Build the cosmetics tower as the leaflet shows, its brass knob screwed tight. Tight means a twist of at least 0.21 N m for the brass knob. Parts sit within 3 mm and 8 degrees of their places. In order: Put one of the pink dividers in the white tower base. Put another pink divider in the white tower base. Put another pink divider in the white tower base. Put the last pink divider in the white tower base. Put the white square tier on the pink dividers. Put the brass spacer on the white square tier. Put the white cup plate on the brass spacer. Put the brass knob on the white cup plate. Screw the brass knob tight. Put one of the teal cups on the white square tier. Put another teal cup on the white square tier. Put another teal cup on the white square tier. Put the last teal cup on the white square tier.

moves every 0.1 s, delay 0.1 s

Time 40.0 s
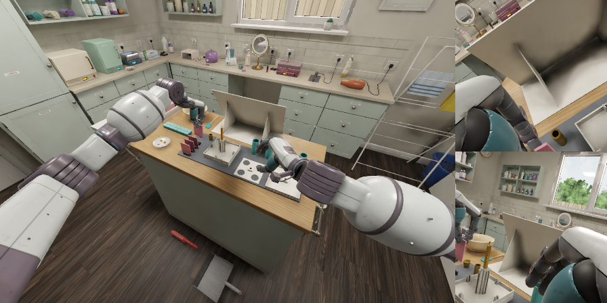C543 R532612360464583543508456590050t522523653i530593655m506594654e653600261 L464623434500600499453499412000t521452653i529433655m506432654e392590319 E500543

L544476475500499500500e508496506
L536483480
L524494487500499500500
L511505493
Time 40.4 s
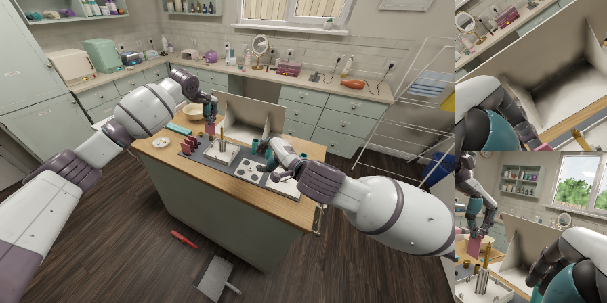C543 R532612361464582543508456590050t522523653i530593655m506594654e652600261 L481613424500600500454500411000t521452653i529433655m506432654e395589321 E500543

hold
L500500500
hold
hold
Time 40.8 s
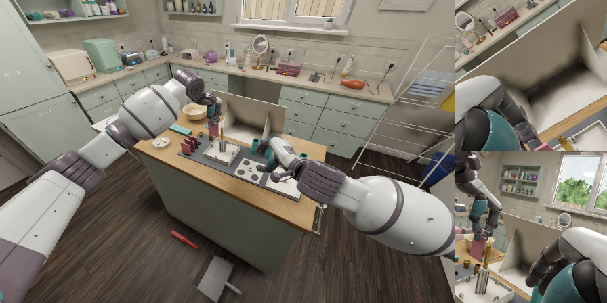C543 R532612360464583543508456590050t522523653i530593655m506594654e653600261 L484614423500600500455500411000t521452653i529433655m506432654e396590321 E500543

L501502499501499499500
L502505499502499498500
L502508498502499498500
L501510499501499498500
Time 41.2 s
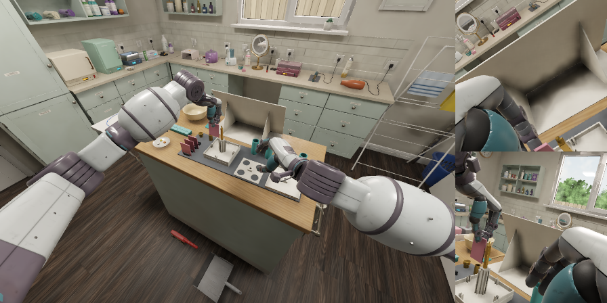C543 R532612360464583543508456590050t522523653i530593655m506594654e652600261 L485615422501600501456502410000t521452653i529433655m506432654e395591320 E500543

L501513499
L501517500
L501522499
L501525500
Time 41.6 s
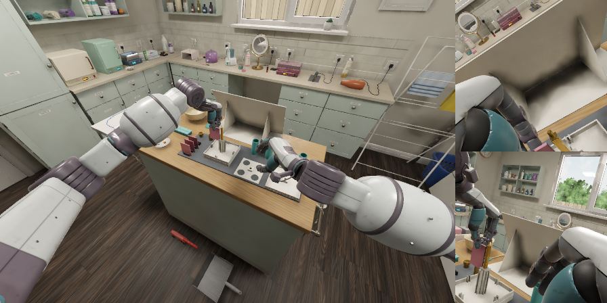C543 R532612360464583543508456590050t522523653i530593655m506594654e652600261 L485621422503600502456503410000t521452653i529433655m506432654e395594318 E500543

L501525499
L501522500
L501516499501500500500
L500510500
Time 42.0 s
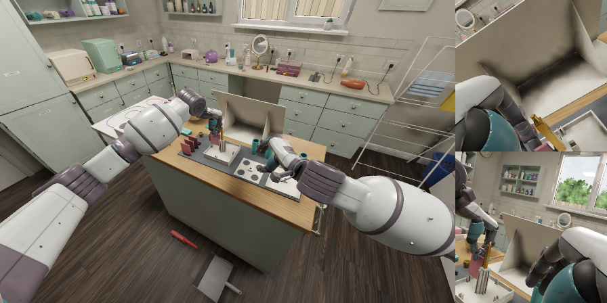C543 R532612360464583543508456590050t522523653i530593655m506594654e652600261 L486630422503600502456503410000t521452653i529433655m506432654e396599316 E500543

L500505500
hold
hold
hold
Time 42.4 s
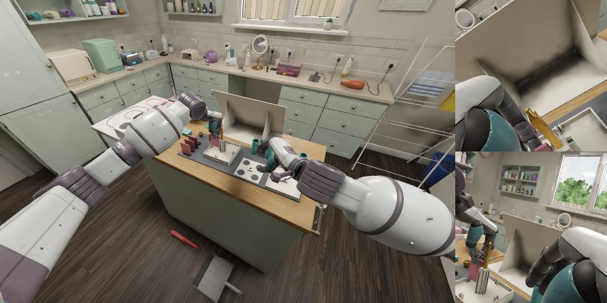C543 R532612360464583543508456590050t522523653i530593655m506594654e652600261 L486632422503600503456503410000t521452653i529433655m506432654e396600316 E500543

hold
L500500499
L501500498501500501500
L501502499
L501504499
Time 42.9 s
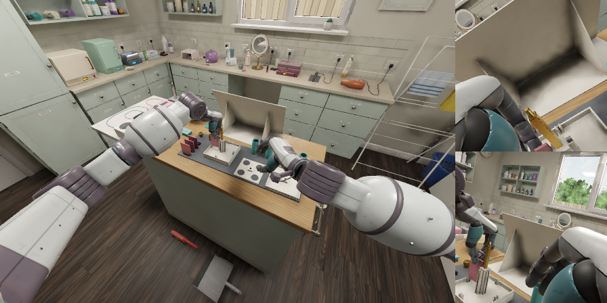C543 R532612360464583543508456590050t522523653i530593655m506594654e652600261 L486632422502600503456504410000t521452653i529433655m506432654e396600315 E500543

L500506500
L500505500
L500505500
L500504500e498499500
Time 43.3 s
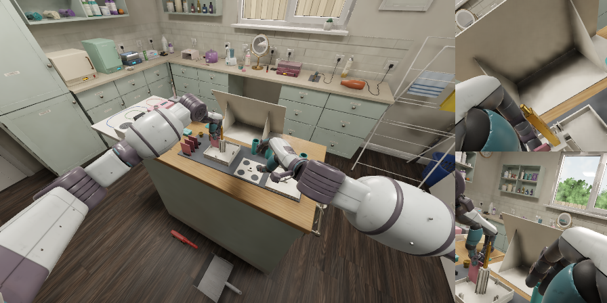C543 R532613360464583543508456590050t522523653i530593655m506594654e653600261 L486634422502600503456504410000t521452653i529433655m506432654e396601315 E500543

L500505500
L500505500
L500505500
L500504500
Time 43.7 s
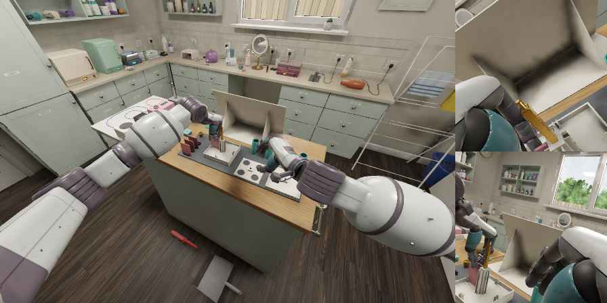C543 R532612360464583543508456590050t522523653i530593655m506594654e653600261 L486636421502600503456504410000t521452653i529433655m506432654e395601315 E500543

hold
hold
L501502500
hold
hold
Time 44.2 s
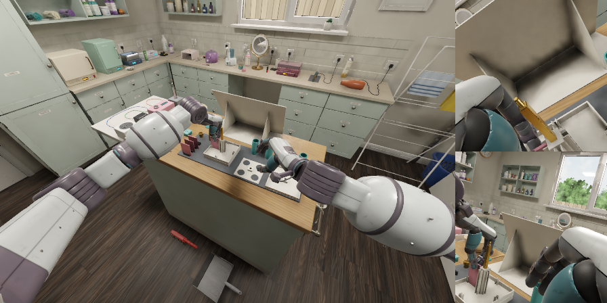C543 R532612360464583543508456590050t522523653i530593655m506594654e652600261 L486637422502600504456504410000t521452653i529433655m506432654e395601315 E500543

L500500500
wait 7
Lt501493498i500505498m500502499
L500501500t500498500i500502500m500501500
L500502500t500501500i500499500m500499500
hold
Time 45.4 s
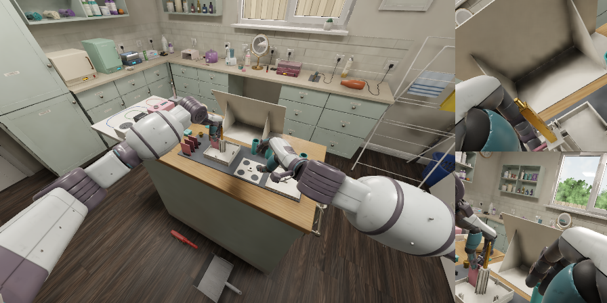C543 R532612360464583543508456590050t522523653i530593655m506594654e652600261 L486637422502600503456504410001t521453653i530432655m505431654e395601315 E500543

Lt500501500i500499500m500499500
Lt500501500i500499500m500499500
Lt500503500i500496500m500496500
Lt500503500i500497500m500497500
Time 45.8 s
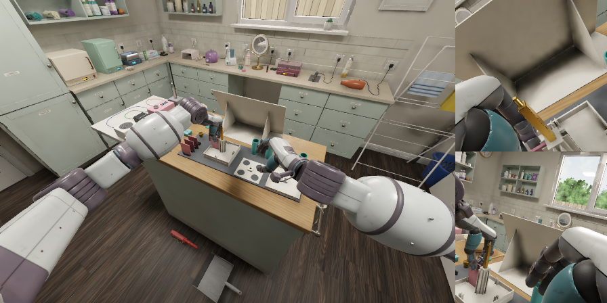C543 R532612360464583543508456590050t522523653i530593655m506594654e652600261 L486637422502600503456504410004t521455653i530431655m506430654e395601315 E500543

Li500496500
Lt501501500m500499500
hold
hold
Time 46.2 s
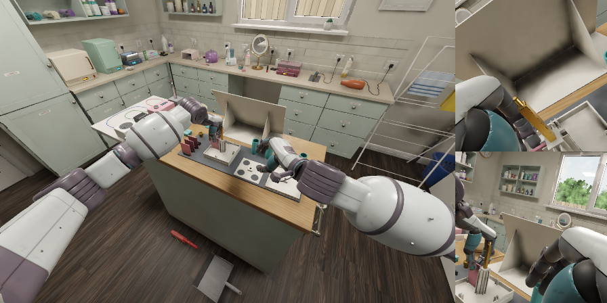C543 R532612360464583543508456590050t522523653i530593655m506594654e652600261 L486637422502600503456504410010t521457653i530426655m505427654e395601315 E500543

hold
L500499499
L500497499
L500490500
L499482501
L496473502
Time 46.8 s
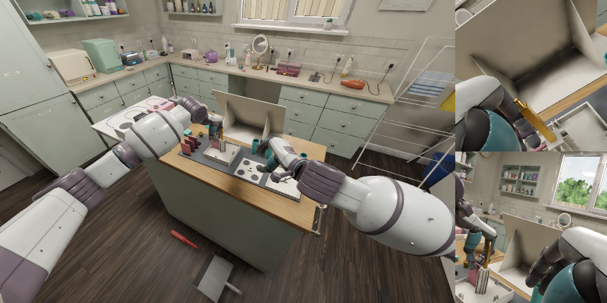C543 R532612360464583543508456590050t522523653i530593655m506594654e653600261 L486636421502600503456504410010t521457653i530426655m505427654e395601315 E500543

L488471503499500500500
L470480508498500500500
L453492513497501501500
L444502516497501501500
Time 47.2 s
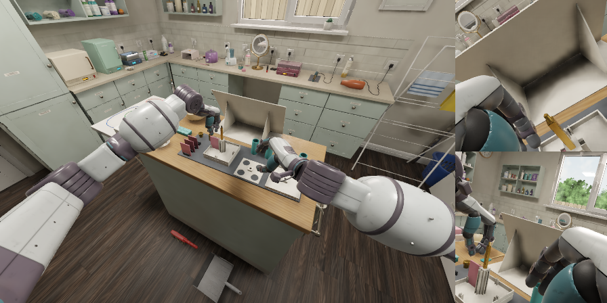C543 R532612360464582543508456590050t522523653i530593655m506594654e652600261 L480625423502600503456503410010t521457653i530426655m505427654e392596316 E500543

L445502516498501501500e481489494
L452509514498501501500e485492494
L463515511e490497495
L480520506499500501500
